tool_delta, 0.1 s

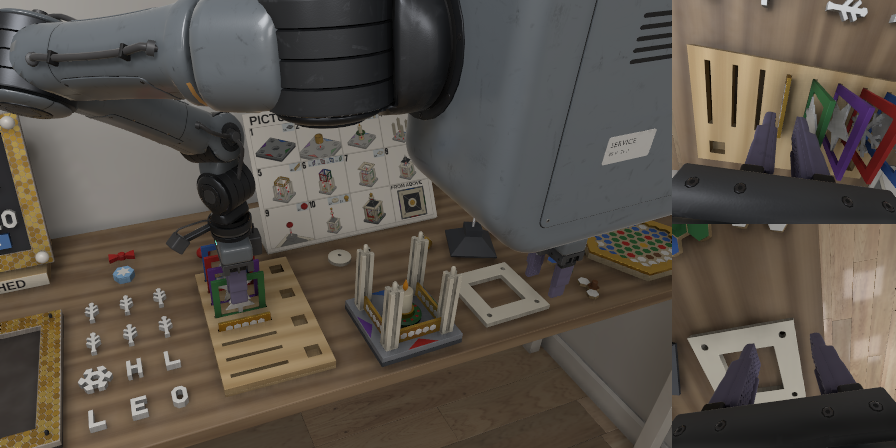R 407 683 847, 0 100 0, 38 0 -92, 56. L -159 649 763, 0 100 0, -33 0 94, 20. Base. Camera 749, 1 55 83, 100 -2 0

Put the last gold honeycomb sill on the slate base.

R500500500500500500501 L502500523500500499500 B500500500
